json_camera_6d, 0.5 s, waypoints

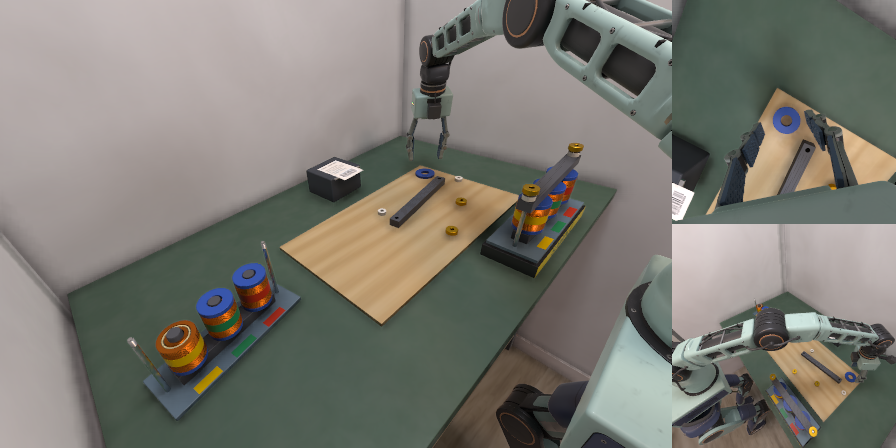R 268 -214 954, 9 72 69, 100 -5 -8, 72. Base. Camera 1276, -9 -82 -57
{"arm": {"position": [0.268, -0.214, 0.954], "rotation": [0.024, -0.690, 0.723, 0.995, -0.052, -0.082], "gripper": 0.072}, "base": [0.000, 0.000, 0.000]}

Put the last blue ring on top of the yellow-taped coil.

{"arm": {"position": [0.273, -0.174, 0.979], "rotation": [0.023, -0.694, 0.720, 0.995, -0.053, -0.083], "gripper": 0.072}, "base": [0.000, 0.000, 0.000]}
